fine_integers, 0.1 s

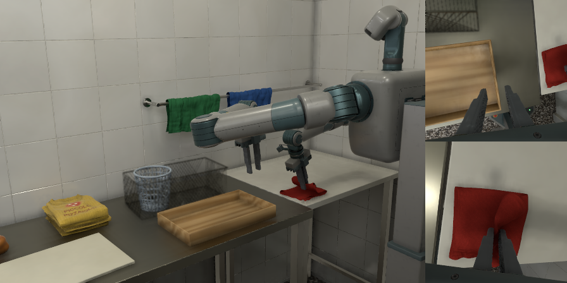R 494 -39 41, 2 -34 -94, 13 -93 34, 11. L 488 263 182, 1 -14 -99, 7 -99 14, 37. Base. Camera -841 1286 710, 83 -51 -24, -53 -85 -2
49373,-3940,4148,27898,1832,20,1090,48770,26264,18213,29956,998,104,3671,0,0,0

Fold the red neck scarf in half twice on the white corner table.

49189,-2984,4065,27952,1837,7,592,48769,26278,18208,29953,1000,104,3671,-3,2,1
